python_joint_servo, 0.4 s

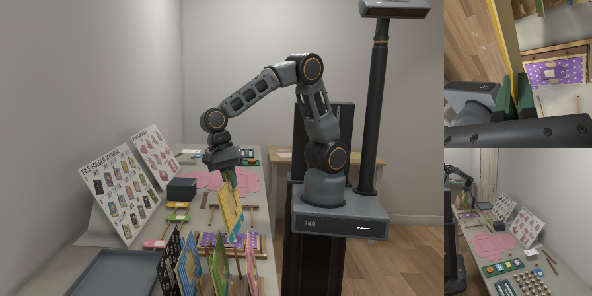R joints 54 16 106 16 70 -60, 329 -289 256, 10 31 -95, 0 -95 -31, 5. Torso joints 576. Base. Camera 1277 -139 581, -96 -18 -22, -19 98 1
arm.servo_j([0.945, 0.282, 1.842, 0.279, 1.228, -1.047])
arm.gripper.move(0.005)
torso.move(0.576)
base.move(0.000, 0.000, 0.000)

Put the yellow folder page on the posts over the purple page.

arm.servo_j([1.307, 0.234, 2.085, 0.609, 1.277, -1.233])
arm.gripper.move(0.000)
